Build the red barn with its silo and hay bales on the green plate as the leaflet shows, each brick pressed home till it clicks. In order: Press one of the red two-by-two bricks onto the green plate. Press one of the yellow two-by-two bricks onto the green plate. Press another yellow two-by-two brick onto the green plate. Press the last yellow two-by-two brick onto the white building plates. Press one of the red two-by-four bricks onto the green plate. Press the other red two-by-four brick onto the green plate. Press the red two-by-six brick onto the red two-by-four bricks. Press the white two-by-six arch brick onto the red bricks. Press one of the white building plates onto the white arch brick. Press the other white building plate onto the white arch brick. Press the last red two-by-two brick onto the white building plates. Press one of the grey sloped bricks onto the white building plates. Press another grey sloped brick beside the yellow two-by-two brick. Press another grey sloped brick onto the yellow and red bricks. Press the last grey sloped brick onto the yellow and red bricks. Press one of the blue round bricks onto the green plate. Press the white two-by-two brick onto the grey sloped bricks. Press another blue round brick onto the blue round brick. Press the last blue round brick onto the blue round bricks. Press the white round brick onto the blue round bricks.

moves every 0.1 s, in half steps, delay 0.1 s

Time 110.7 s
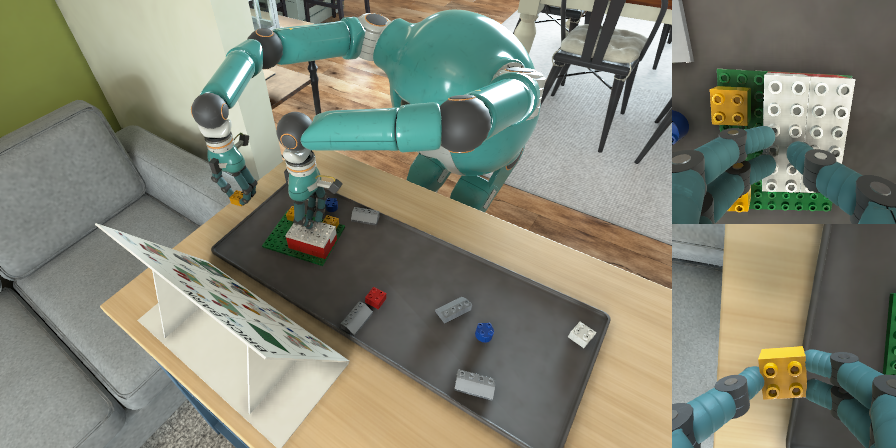C546 R427677447500600500591500458025t500478645i512520646m488521645e446619520 L471675424500600499458499409008t500511645i512485646m488487647e544607406

hold
hold
R499496498 L500504500t500489495
R499488498 L500500500t500496497i500503499m500504497
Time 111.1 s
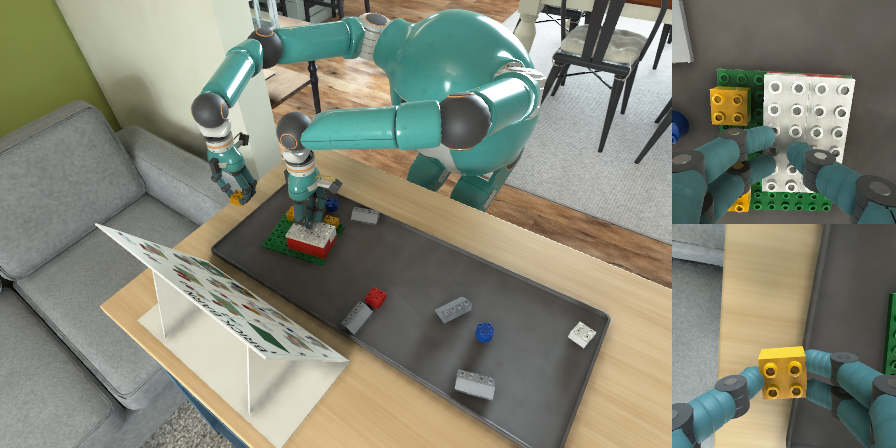C546 R427676447500600500591500458025t500478645i512520646m488521645e446619520 L471675424500600498458498409008t500511645i512485646m488487647e544606407

R500484500 L500498500t500510499i500492500m500492499
R502484499 L499494498500502500500t500519500i500485500m500484499
R507484497 L507484491500512500500t500520501i500484501m500482500
R518484491 L516480481502524499500m500488501
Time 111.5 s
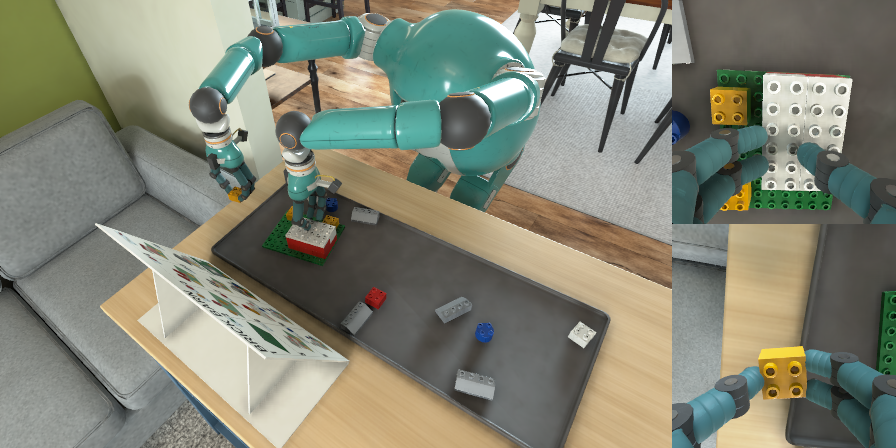C546 R428673447500600500591500458025t500478645i512520646m488521645e446617520 L471674423500600499456499410028t500522645i512477646m488478646e544606407

R543484478 L531482459502544499500i500495500m500495500
R567486464500502500500 L545488441500564500500
R588486451 L557492429500580500500
R600486444501502502500e539484452 L560496424501588497500
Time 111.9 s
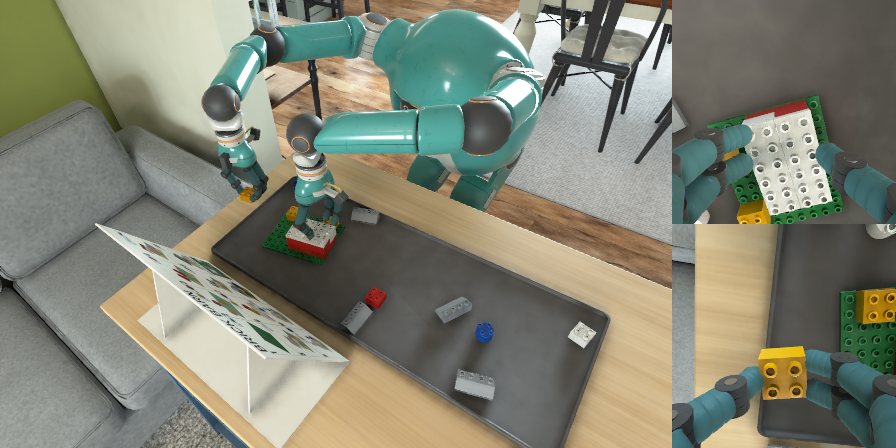C546 R438670441500600500590500457025t500478645i512520646m488521645e448616517 L479670413499600499426499433044t500531645i512470646m488470647e552606402

R606488443501502502500e545482447 L561500423501590497500
R606492443500502500500e549490445 L561504421499590498500
R599498446e549500450 L559510422500590500500
R585506454500502500500e546502455 L560516424501590497500
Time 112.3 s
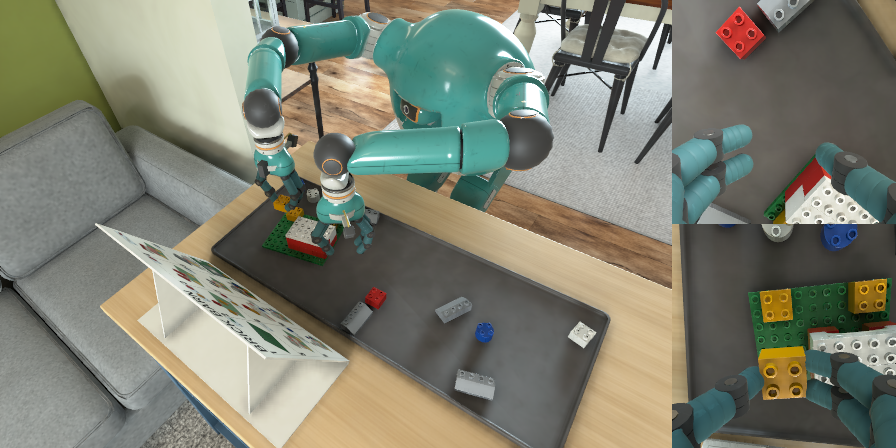C546 R461667429499600500590501456025t500478645i512520646m488521645e457613506 L492670396500600500400500493045t500531646i512469646m488470646e566609395

R560510467498502501500 L557518427499584498500
R537514480 L550522436499576498500
R516512491 L536528455500556500500
L523530471500534500500
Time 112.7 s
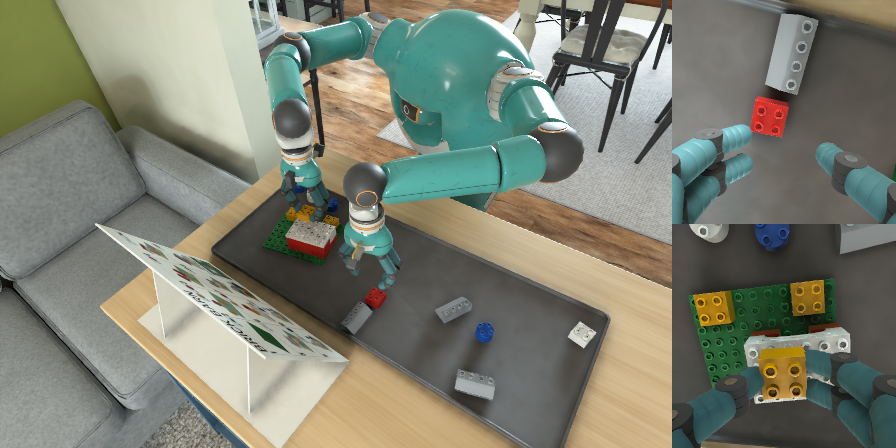C546 R473670423499600500589501455025t500478645i512520646m488521645e465614498 L503675381500600500413500549045t500531645i512469646m488470646e577613391

L512518487500516500500
L503506497
hold
hold
R507504495502496499500 L494518502499502498500
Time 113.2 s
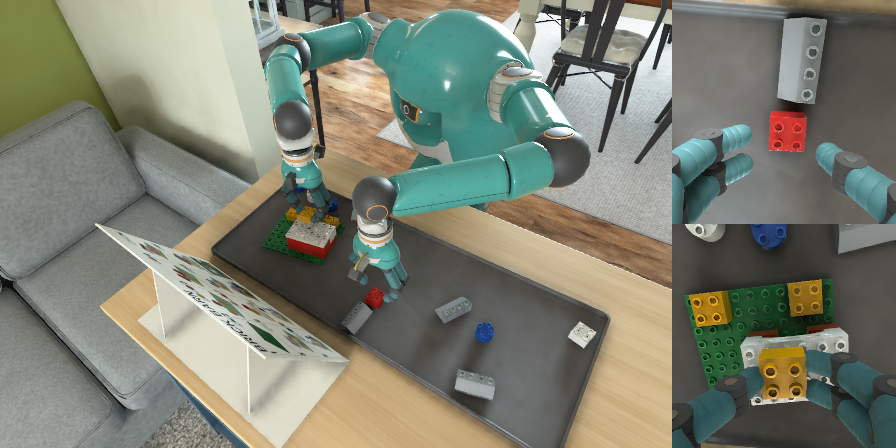C546 R473670423499600499589501455025t500478645i512520646m488521645e465614498 L505678379500600500419500559045t500531645i512469646m488470646e580615390

R515510489502494499500 L493534503
R512516493502496499500 L496536502
R503516497 L500526500
R500514500 L501514502
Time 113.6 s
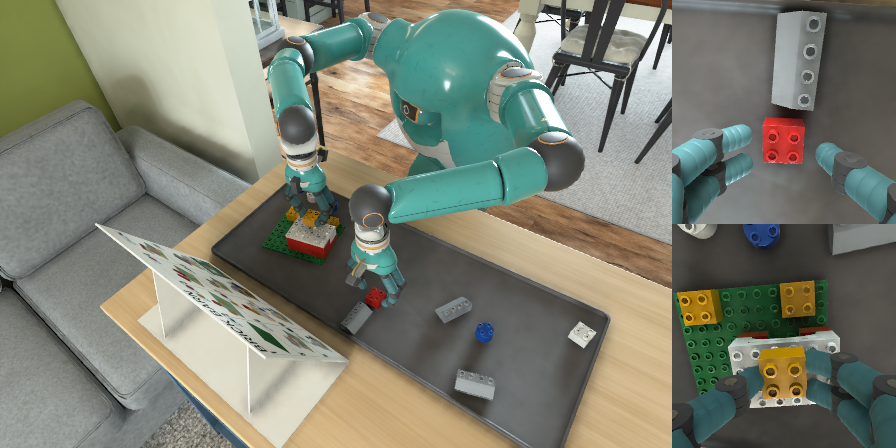C546 R475672422500600501590501457025t500478645i512520646m488521645e467616496 L504683379501600500419501559045t500531645i512469646m488470646e578617389

R500512500
R500508500
hold
hold
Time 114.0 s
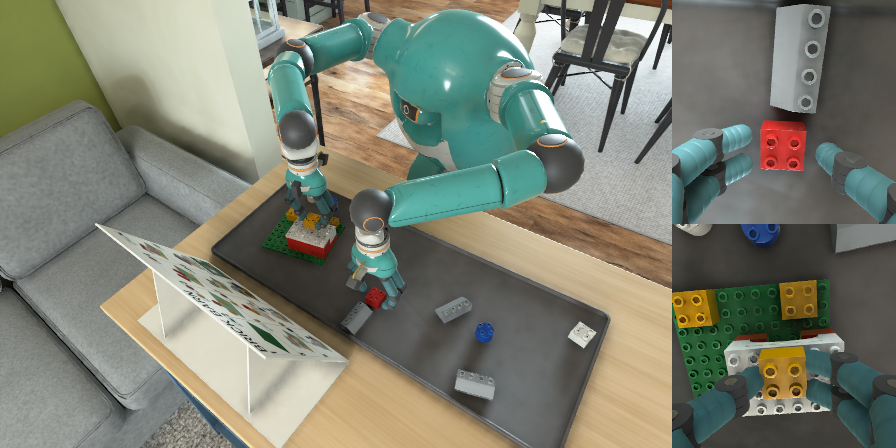C546 R475674422500600501590501457025t500478645i512520646m488521645e467617496 L504685379500600500419501559045t500531645i512469646m488470646e578618389

R502502499500498500500 L499502498t500495500i500505500m500505500
L499504498
L500504500500498500500t500495500
R502502499 L500502500t500495500i500504500m500505500
Lt500495500i500504500m500505500
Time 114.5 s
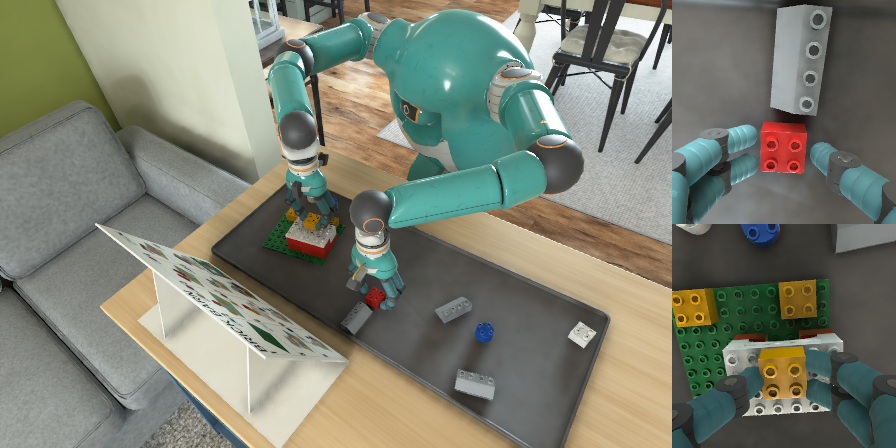C546 R475674422500600501591501458025t500478645i512520646m488521645e467617496 L504686379500600500419500559036t500527645i512474646m488474646e578618389

Lt500495500i500504500
Lt500498500i500504500m500501500
Li500500501
Lt500487495i500509497m500510497
Lt500475489i500519493m500520493
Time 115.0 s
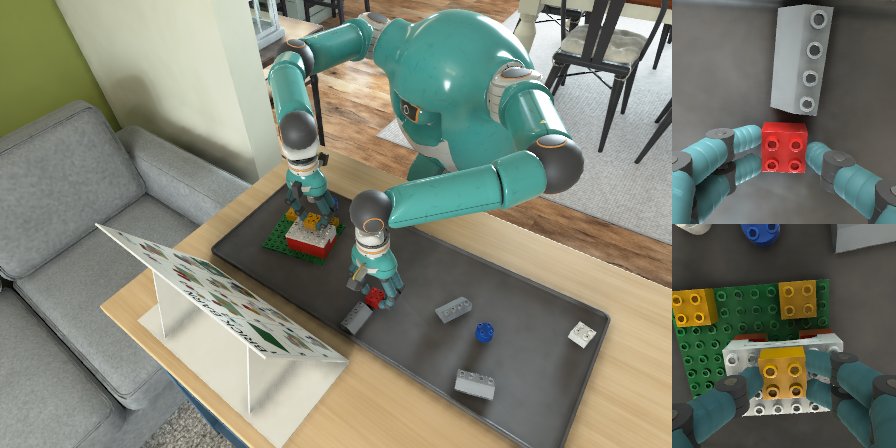C546 R475674422499600501591501458025t500478645i512520646m488521645e467617496 L504686379500600500419501558029t500523646i512477647m488477647e578618389

R500504500 Lt500467483i500526489m500527489
R500510500
R500518500
R499524498
